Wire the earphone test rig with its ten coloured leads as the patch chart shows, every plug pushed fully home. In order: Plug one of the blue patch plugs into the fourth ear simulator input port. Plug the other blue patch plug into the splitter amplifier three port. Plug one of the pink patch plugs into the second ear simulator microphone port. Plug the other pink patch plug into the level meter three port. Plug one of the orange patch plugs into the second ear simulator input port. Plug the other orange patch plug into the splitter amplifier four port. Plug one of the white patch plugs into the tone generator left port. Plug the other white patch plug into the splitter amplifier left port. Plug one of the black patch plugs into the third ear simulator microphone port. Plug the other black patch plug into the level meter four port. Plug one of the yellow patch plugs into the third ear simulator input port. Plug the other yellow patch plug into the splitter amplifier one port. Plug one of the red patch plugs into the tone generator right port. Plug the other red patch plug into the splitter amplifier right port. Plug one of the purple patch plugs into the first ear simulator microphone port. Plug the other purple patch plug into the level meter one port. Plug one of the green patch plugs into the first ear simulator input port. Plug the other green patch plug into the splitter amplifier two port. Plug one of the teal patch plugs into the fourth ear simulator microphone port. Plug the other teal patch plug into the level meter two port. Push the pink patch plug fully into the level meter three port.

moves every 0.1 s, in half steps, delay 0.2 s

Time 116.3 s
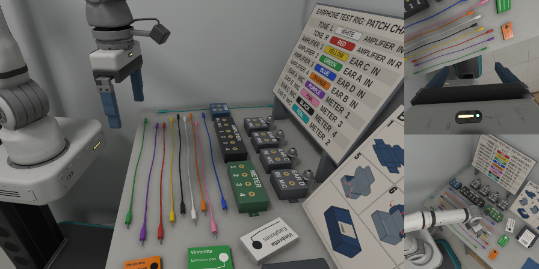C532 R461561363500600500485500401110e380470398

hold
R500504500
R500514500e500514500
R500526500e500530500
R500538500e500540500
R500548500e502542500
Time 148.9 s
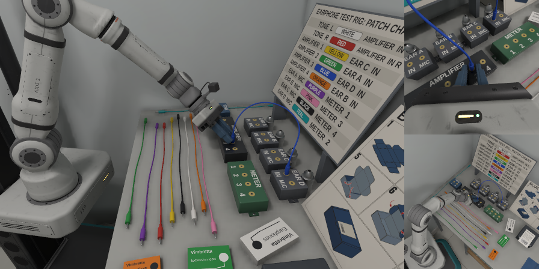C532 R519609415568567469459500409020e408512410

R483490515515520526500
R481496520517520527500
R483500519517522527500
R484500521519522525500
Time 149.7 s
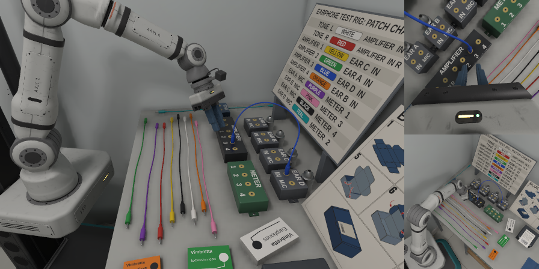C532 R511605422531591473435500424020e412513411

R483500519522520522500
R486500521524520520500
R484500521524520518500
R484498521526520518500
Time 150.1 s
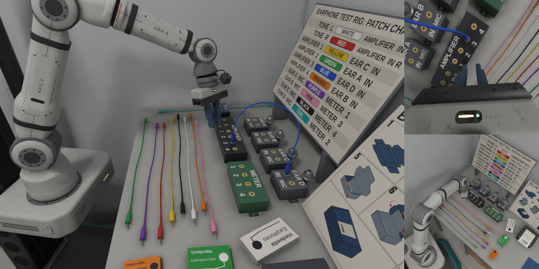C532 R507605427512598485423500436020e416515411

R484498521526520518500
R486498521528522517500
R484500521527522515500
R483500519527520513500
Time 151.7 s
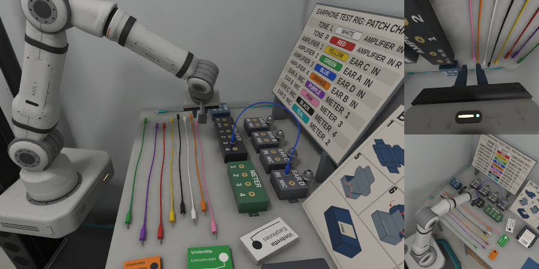C532 R495604444494579561401501489020e416514402

hold
hold
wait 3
R495516515500500500497
R492532532
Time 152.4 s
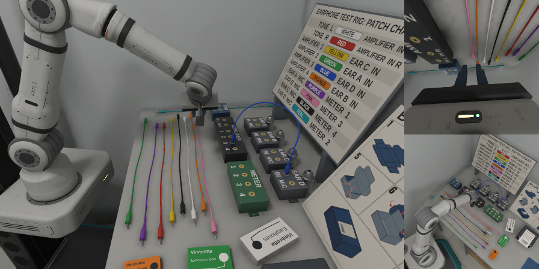C532 R494604444494577564400500491020e416514402

R490548547500498500500
R491554551
R494550544
R496542533
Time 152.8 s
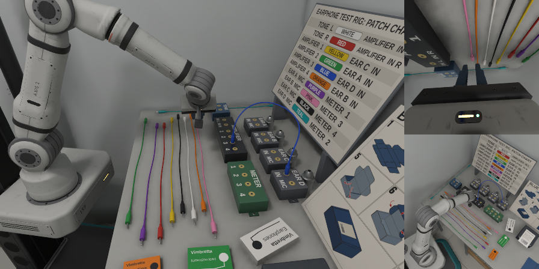C532 R493610450494577564400500490017e418515404

R498532521
R498524511
R499512504
R498508502500500500483
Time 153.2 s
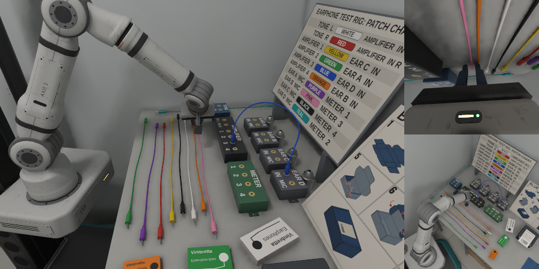C532 R492620458493577564401500490017e423518408

hold
hold
R503508504
hold
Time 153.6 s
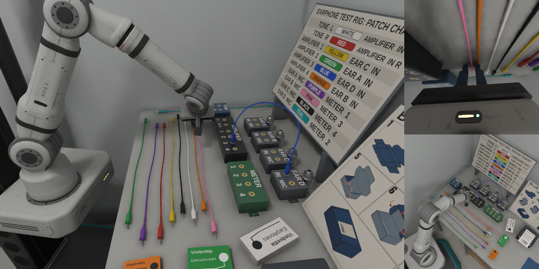C532 R491621458493576564401499490013e423518408

hold
hold
hold
hold
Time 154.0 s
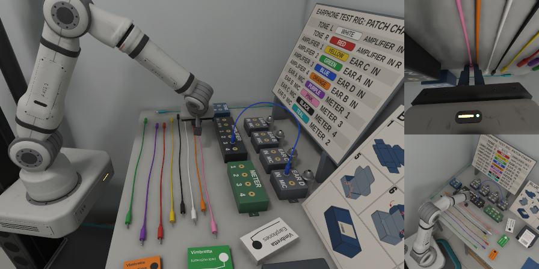C532 R491621458493576564401499490010e423518408

hold
R506488499495498497500
R509468494487492496500
R508454490479486496500
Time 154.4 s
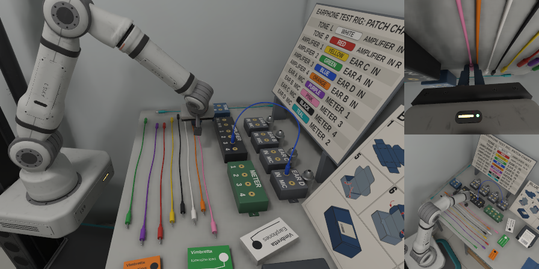C532 R491620458492577564401499490010e423518408

R508452486473480495500
R511456484470478493500
R515458481470478493500
R518462476470478491500
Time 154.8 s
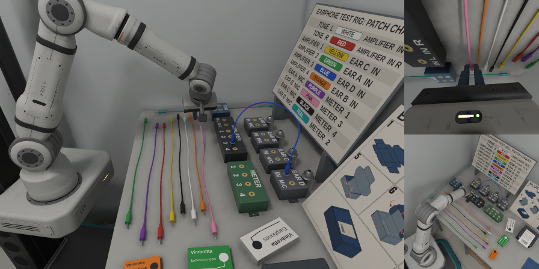C532 R493611456489586549402500478010e419516409

R520466476470476489500
R520468474470476489500
R521468472471476487500
R523470469473478485500
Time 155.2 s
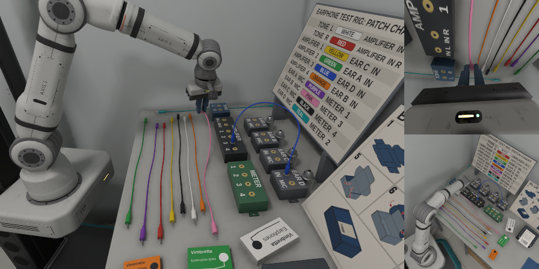C532 R497603451489596527408500461010e419516412

R521468470473478485500
R521470472473478485500
R523470471472476483500
R523470469474476480500
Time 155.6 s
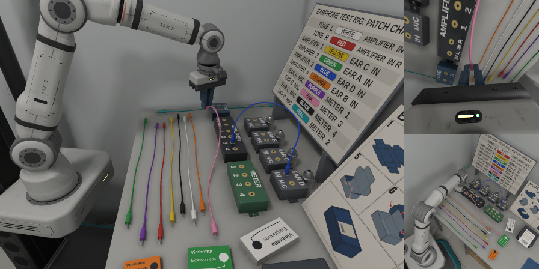C532 R501597445496600508415501448010e418516413

R521468472476478480500
R521468472476478478500
R523470471478476478500
R521470472478476478500
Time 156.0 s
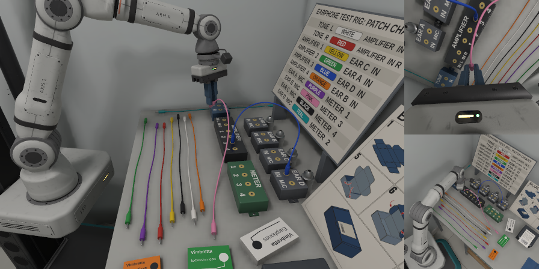C532 R506591439510599490425500434010e415515414

R523470471479478477500
R525472471481478475500
R525476471481478473500
R526478475483478473500
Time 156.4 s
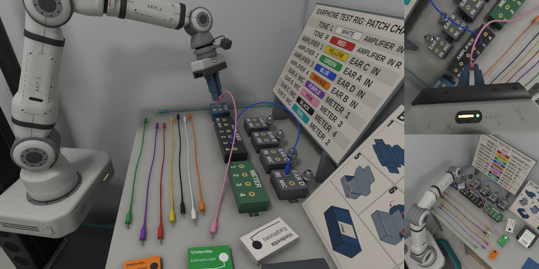C532 R512584433529593477438500422010e409512413

R530480478483476473500
R534486477485476472500
R541494478487478472500
R555502479489478472500
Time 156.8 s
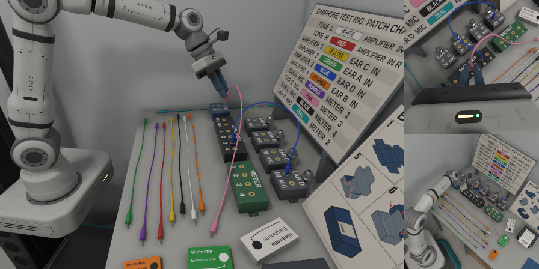C532 R518580428551582473453500412010e403510410

R569506477489480474500
R584510472493488483500
R594516470
R586536472
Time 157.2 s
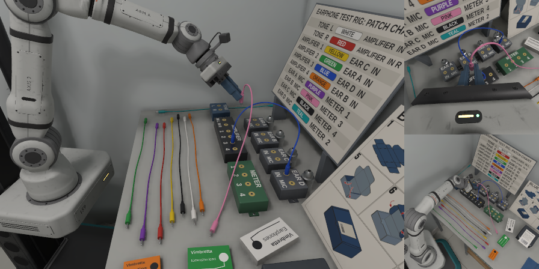C532 R529580423570567476467500405010e404510409

R565558478
R538574487
R517582495
R506570499
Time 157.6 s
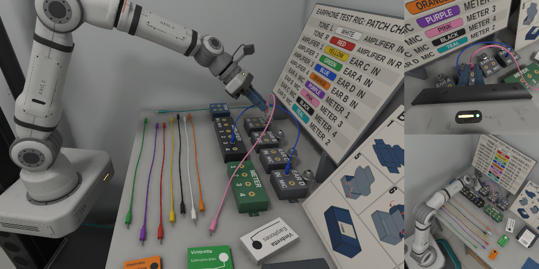C532 R548589417572565476469500405010e422518410

R502550500
R500526498
hold
hold
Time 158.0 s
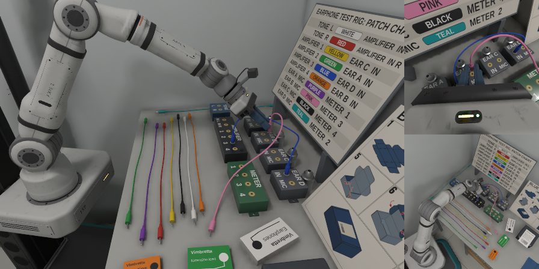C532 R549602417572565476469500405010e426520411

hold
hold
hold
hold
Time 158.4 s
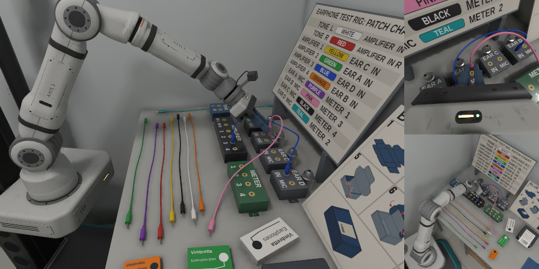C532 R549603416572565476469500405010e426520411

R500508502
R501516504
R501518504
R498512500
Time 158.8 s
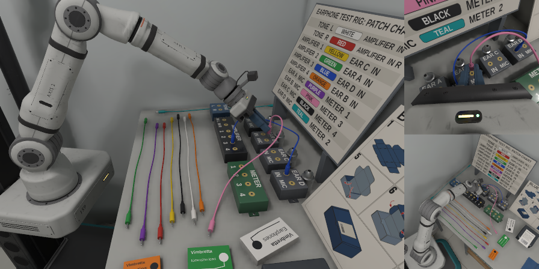C532 R549604417572565476469500405010e427520411

R498512500
R500514500
R500516500
hold
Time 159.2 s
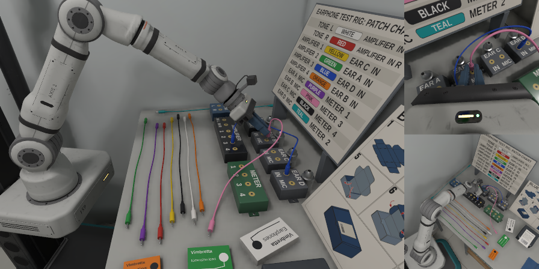C532 R549606417573564476469500405010e428521412

hold
hold
hold
hold
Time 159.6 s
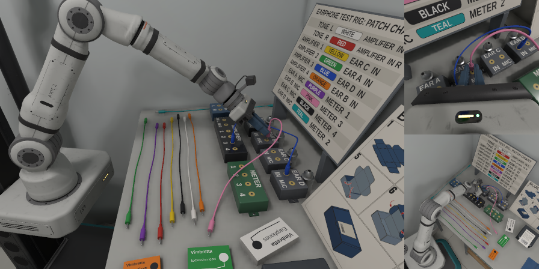C532 R549606417573564476469500405010e428521412

hold
R500504500
R500494500
R500492500
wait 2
